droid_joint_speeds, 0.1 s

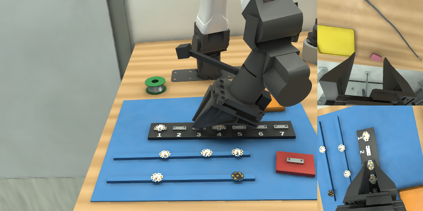R joints 19 13 122 57 118 -67, 321 -332 852, -2 -50 -87, -100 2 1, 19. L joints 1 23 75 80 89 -4, 398 297 948, 3 -1 -100, 8 100 -1, 75. Camera 885 -318 1240, -84 -13 -52, -9 99 -11

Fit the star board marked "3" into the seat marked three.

[0.03, 0.01, 0.04, -0.06, 0.06, 0.05, 0.81, 0.00, 0.00, 0.00, 0.00, 0.00, 0.00, 0.00]
